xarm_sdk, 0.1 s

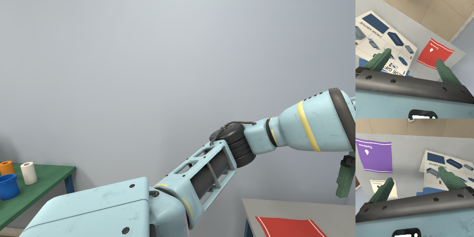R 407 -139 414, 2 0 -100, 0 100 0, 110. L 486 267 422, 2 0 -100, 0 100 0, 110. Base. Head 80 15. Camera 79 92 669, 17 95 -26, 99 -17 0
right.set_servo_cartesian([406.9, -138.6, 414.1, -179.9, 0.9, 180.0])
right.set_gripper_position(850)
left.set_servo_cartesian([485.8, 267.4, 422.3, -179.7, 0.9, -180.0])
left.set_gripper_position(850)
base.move(0.0, 0.0, 0.0)
head.move(80.1, 15.1)

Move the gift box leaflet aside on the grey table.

right.set_servo_cartesian([407.9, -138.8, 421.1, -180.0, 0.5, 180.0])
left.set_servo_cartesian([486.9, 267.2, 428.3, -179.7, 0.4, -180.0])
